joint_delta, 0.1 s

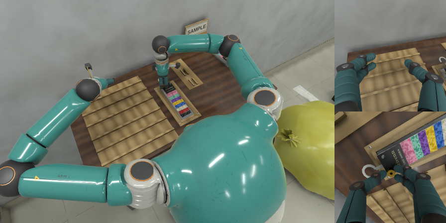R joints 101 48 -63 96 -90 98 97, 500 -86 63, 0 -1 -100, -89 45 0, 16, tips 0 -17 145, 12 16 146, -12 16 147. L joints 94 86 -56 127 -115 63 -33, 558 193 185, 72 -23 -65, -30 -95 0, 63, tips 0 41 146, 12 -40 147, -12 -40 146. Torso joints 428. Base. Camera -96 240 811, 49 -28 -83, -53 -85 -3

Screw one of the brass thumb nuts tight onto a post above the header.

R499498501501497501202502t500499500i500500500m500500500 L500500500500500501500501t500500500
